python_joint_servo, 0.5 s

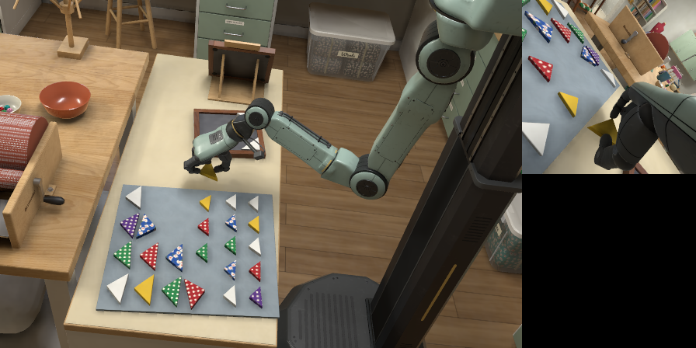R joints 19 3 107 13 -73 -39, 578 -117 56, 7 -19 -98, 96 28 1, 22, tips 23 28 129, 22 84 130, 8 53 80, -13 50 71. Torso joints 671. Base. Camera 514 1056 1169, -6 -73 -68, -99 -4 13
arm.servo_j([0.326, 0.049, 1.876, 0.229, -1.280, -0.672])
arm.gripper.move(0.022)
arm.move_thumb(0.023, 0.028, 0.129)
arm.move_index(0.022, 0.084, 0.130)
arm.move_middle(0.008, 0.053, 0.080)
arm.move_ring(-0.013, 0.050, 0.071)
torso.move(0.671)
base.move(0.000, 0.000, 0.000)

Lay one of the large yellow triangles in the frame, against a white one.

arm.servo_j([0.710, 0.182, 1.712, 0.544, -1.490, -1.241])
arm.gripper.move(0.007)
arm.move_thumb(0.022, 0.029, 0.127)
arm.move_index(0.023, 0.080, 0.129)
